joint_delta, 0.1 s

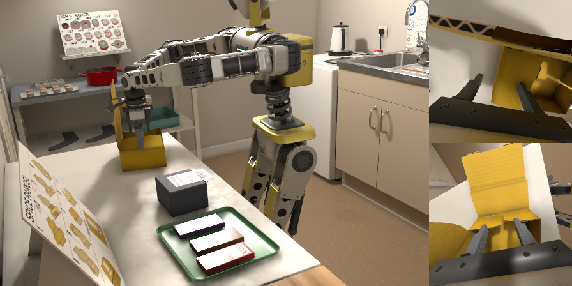R joints 79 41 -89 94 -99 84 -32, 473 -181 929, 2 0 -100, -100 7 -2, 55. L joints 90 15 -101 77 -86 78 -125, 493 37 951, 0 -3 -100, -11 -99 3, 75. Torso joints 457. Base. Camera 612 1444 1434, -24 -91 -34, -96 28 -6

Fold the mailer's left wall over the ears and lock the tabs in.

R490494494485500494490501 L483473487470488496500497 T499 B500500500
